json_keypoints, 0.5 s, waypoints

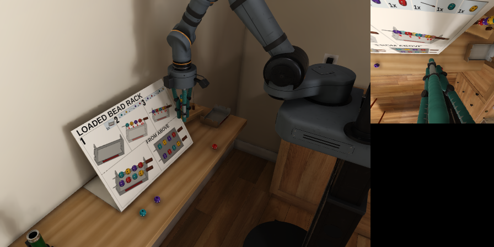R 498 142 161, 0 0 -100, 68 -73 0, 19. Base. Camera 17 854 724, 45 -68 -57, -84 -54 -2
{"arm": {"points": [498.2, 142.2, 281.1, 484.9, 156.7, 161.1, 511.8, 128.0, 161.1]}, "base": [0.0, 0.0, 0.000]}

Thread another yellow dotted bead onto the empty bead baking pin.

{"arm": {"points": [568.2, -21.0, 347.7, 556.6, -9.1, 227.7, 579.5, -33.7, 227.8]}}
